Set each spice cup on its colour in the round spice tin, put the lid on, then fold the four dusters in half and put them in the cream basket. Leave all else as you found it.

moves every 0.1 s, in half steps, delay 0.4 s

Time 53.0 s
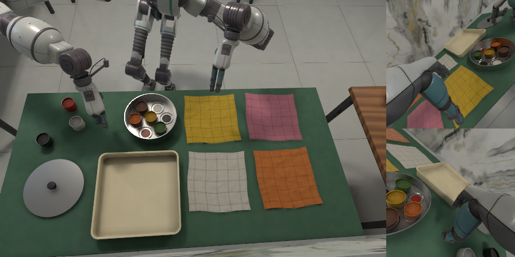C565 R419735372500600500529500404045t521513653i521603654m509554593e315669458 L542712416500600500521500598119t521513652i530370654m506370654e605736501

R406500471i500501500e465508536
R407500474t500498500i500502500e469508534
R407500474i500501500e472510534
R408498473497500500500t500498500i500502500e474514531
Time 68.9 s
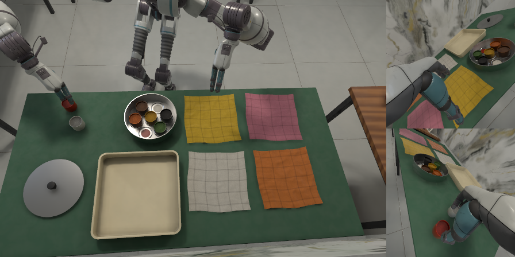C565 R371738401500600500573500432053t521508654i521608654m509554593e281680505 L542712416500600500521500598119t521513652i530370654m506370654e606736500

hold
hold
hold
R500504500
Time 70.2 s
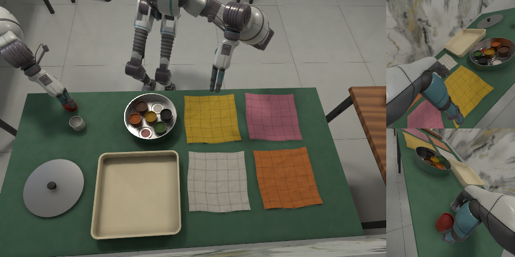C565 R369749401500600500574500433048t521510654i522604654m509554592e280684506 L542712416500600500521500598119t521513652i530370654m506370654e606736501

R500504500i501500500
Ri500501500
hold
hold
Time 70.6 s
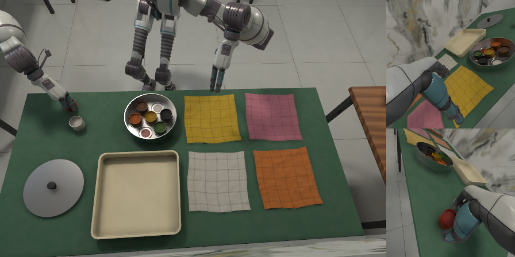C565 R369755401500600500574500433048t521511653i521604654m509554593e280687506 L542712416500600500521500598119t521513652i530370654m506370654e605736501

Rt500503500i500496500
Rt500505500i500495500
Ri500495500
Rt500504500i500495500
Rt500504500i500495500
Rt500504500i500495500
Rt500504500i500495500
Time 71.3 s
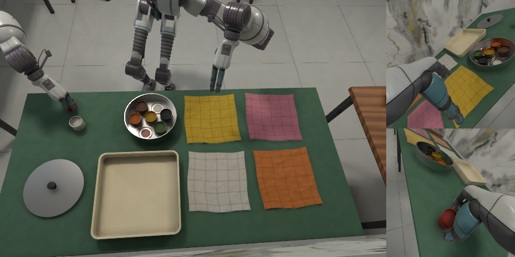C565 R369755401500600500574500433043t521514653i522601654m509554593e280687506 L542712416500600500521500598119t521513652i530370654m506370654e605736501

Rt500504500i499500500
Rt500504500i500501500
Rt500503500i500496500
Rt500506499i501490499m500500497
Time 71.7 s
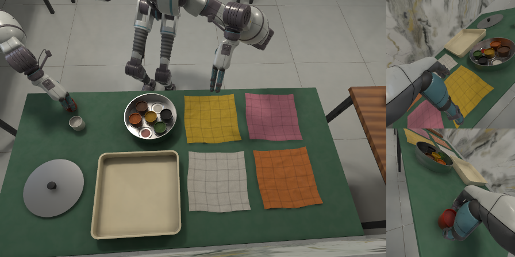C565 R369755401500600500574500433035t522519653i522595655m509554593e280687506 L542712416500600500521500598119t521513652i530370654m506370654e605736501

Rt501510498i502486498m500499496
hold
Rt501513498i502488498m500500496
Rm500500496
Rm500500496
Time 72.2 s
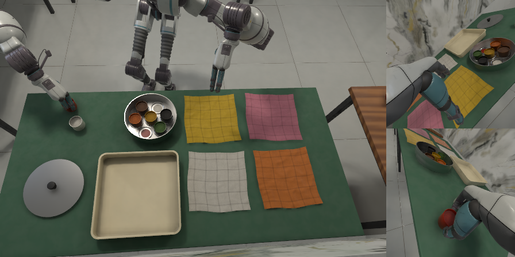C565 R369755401500600500574500433032t521521654i521594655m509554592e280687506 L542712416500600500521500598119t521513652i530370654m506370654e605736501

Rm500500496
R500496500
R500490500m500500496
R500478500
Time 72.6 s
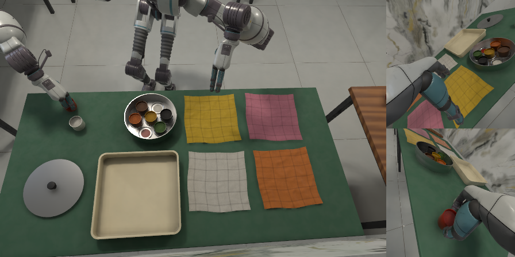C565 R369756401500600500574500433031t521521653i522592654m509554587e280687506 L542712416500600500521500598119t521513652i530370654m506370654e605736501

R500466500
R500452500502500501500m500501498e501480498
R502442501e501476498
R506440499e502476497
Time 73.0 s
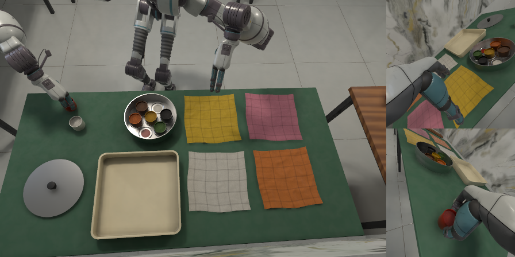C565 R369755401500600500574500433031t521521653i522592654m509554582e280687506 L542712416500600500521500598119t521513652i530370654m506370654e605736501

R510442497500498500500m500502499e505478494
R520450493500496500500e509480482
R538462486500496500500e514478465
R560480480500494500500
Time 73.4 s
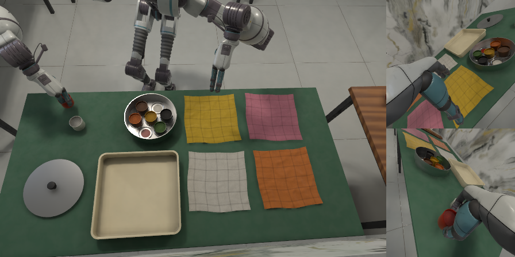C565 R369745401500600500574501433032t521521653i522592654m509554579e280683506 L542712416500600500521500598119t521513652i530370654m506370654e606736500

R579490472500490500500
R590496468500488500500e539488422
R593500467500488500500e547484418
R593498467500488500500e547490422
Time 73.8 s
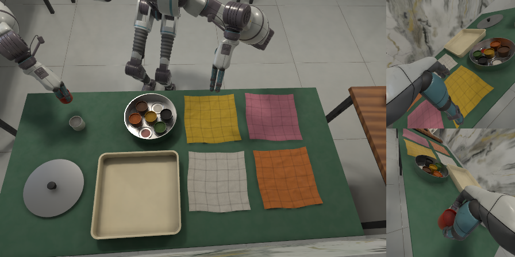C565 R373735399500600500575500434033t521521653i522592654m509556578e282679502 L542712416500600500521500598119t521513652i530370654m506370654e606736501

R594500469500490500500e551496423
R595500467498490499500e554496426
R595498467498488499500e557494428
R594502469500488500500e562498429
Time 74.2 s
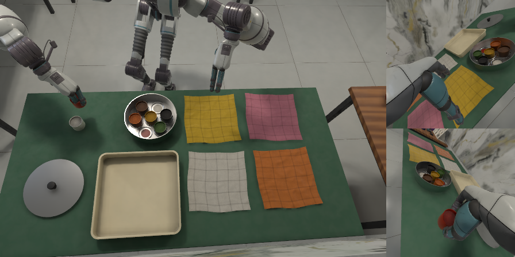C565 R392733392499600501580501441033t521521653i522592654m509556578e290676486 L542712416500600500521500598119t521513652i530370654m506370654e606735501

R593500467498488499500e564498433
R593498467498488499500e566498437
R593502467500488500500e570502438
R594500466498490499500e573504440
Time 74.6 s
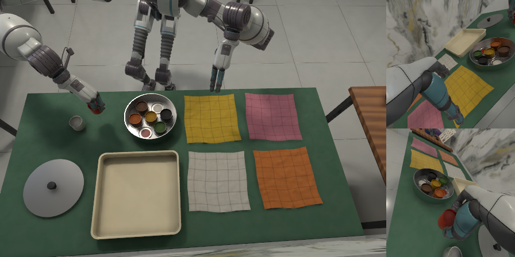C565 R412733385499600501585501448033t521521653i522592654m509556578e302674469 L542712416501600500521500598119t521513652i530370654m506370654e606736500

R594502469498490499500t502512499e575504444
R591502469498488499500e578506447
R589500469498488499500e576508453
R575506474498492499500e567510461
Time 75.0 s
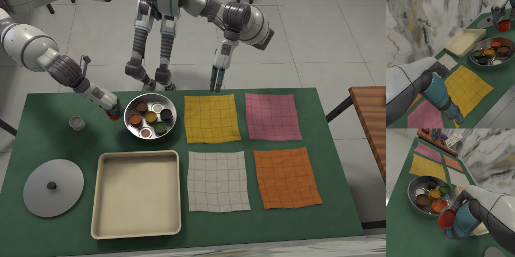C565 R432733378499600501590501456033t521521653i522592654m509556578e318674454 L542712416501600500521500598119t521513652i530370654m506370654e606735501

R559514479498494499500e556510470
R538524486498496499500
R520532493
R505536496
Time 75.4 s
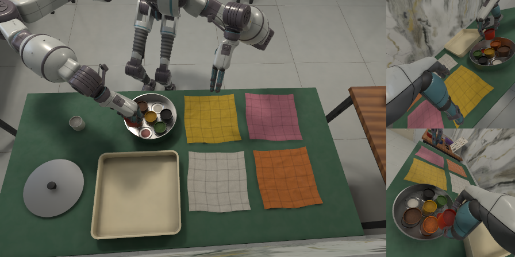C565 R452734371499600501593501463033t522521653i522592654m509556578e335676442 L542712416501600500521500598119t521513652i530370654m506370654e606735501

R500538500500498500500
R500536500
R500530500
R500522500e501506498
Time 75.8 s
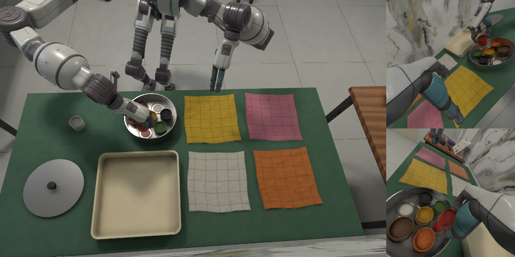C565 R462739368500600501594501466033t522521653i522592654m509556578e344679437 L542712416500600500521500598119t521513652i530370654m506370654e606736501

R500516500
R500508500
hold
hold
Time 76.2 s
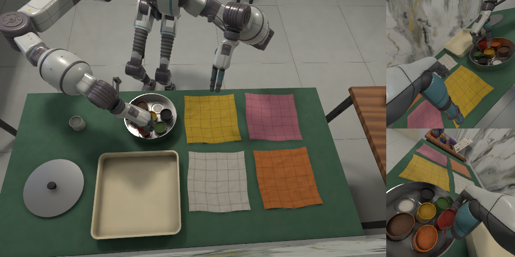C565 R462746367499600501595501467033t522521653i522592654m509556578e344684437 L542712416500600500521500598119t521513652i530370654m506370654e606736501

hold
R502502501
R502506501
R500512500
